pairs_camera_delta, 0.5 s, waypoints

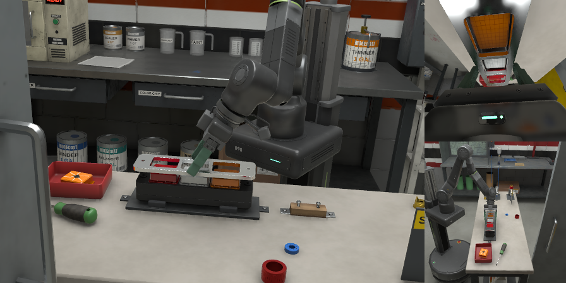R -37 45 1105, -54 77 34, -8 36 -93, 79. Base. Camera 546, 5 -93 -36

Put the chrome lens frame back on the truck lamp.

position x=+0 y=+7 z=+2 rotation rx=+0.0 ry=+0.1 rz=+0.0 grip=-10 | base forward=+0 left=+0 turn_left=+0.0
